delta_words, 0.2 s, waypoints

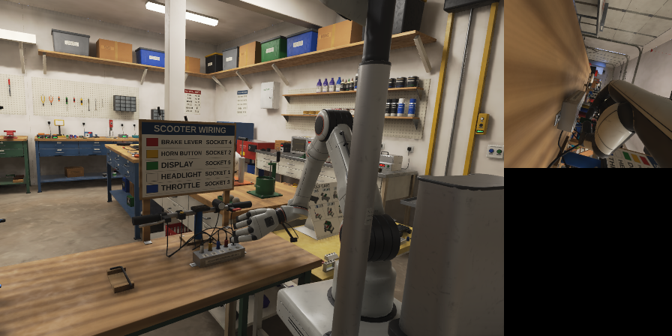R -56 459 1101, -87 42 27, -35 -11 -93, 0, tips 25 52 155, 26 80 157, 9 63 94, -15 59 84, -31 58 76. Camera 522, 1 16 99, 100 -5 0

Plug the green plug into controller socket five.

R down 1 tipright 1t501510496i502491495m500500499r500501499l501500499
